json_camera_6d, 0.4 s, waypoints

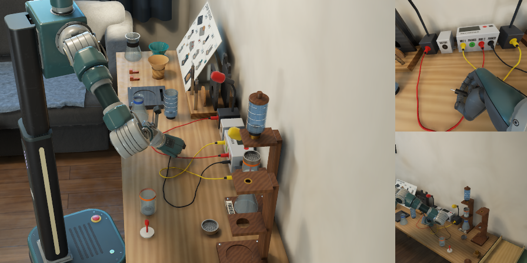R -97 60 2249, -8 23 97, 97 24 2, 1, tips 18 34 106, 19 56 108, 6 45 63, -10 42 56, -22 41 51. Base. Camera 2175, 4 -80 -59
{"arm": {"position": [-0.097, 0.060, 2.249], "rotation": [0.226, -0.945, 0.238, 0.971, 0.238, 0.024], "gripper": 0.001, "thumb": [0.018, 0.034, 0.106], "index": [0.019, 0.056, 0.108], "middle": [0.006, 0.045, 0.063], "ring": [-0.010, 0.042, 0.056], "little": [-0.022, 0.041, 0.051]}, "base": [0.000, 0.000, 0.000]}

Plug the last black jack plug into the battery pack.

{"arm": {"position": [-0.048, 0.036, 2.279], "rotation": [0.609, -0.786, 0.103, 0.776, 0.563, -0.285], "gripper": 0.000, "thumb": [0.019, 0.040, 0.103], "index": [0.020, 0.048, 0.104], "middle": [0.006, 0.045, 0.063], "ring": [-0.010, 0.042, 0.056], "little": [-0.021, 0.041, 0.052]}, "base": [0.000, 0.000, 0.000]}
